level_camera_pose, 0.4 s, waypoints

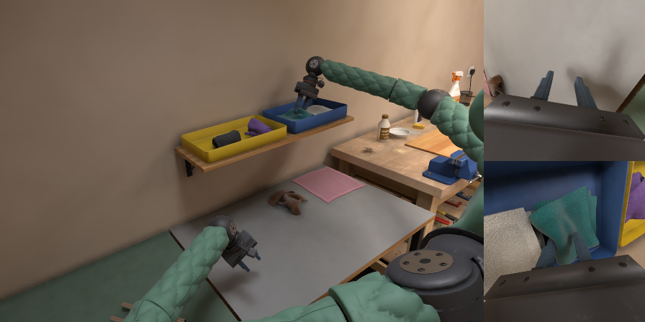R 236 436 1401, -38 89 -27, -73 -46 -51, 34. L -16 775 818, 40 88 26, -75 47 -47, 42. Camera 856, -3 43 90, 100 6 0
R559609600462589473427454449034 L496694455540588526425547453042

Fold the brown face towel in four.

R563600603474595482423468445037 L496694454
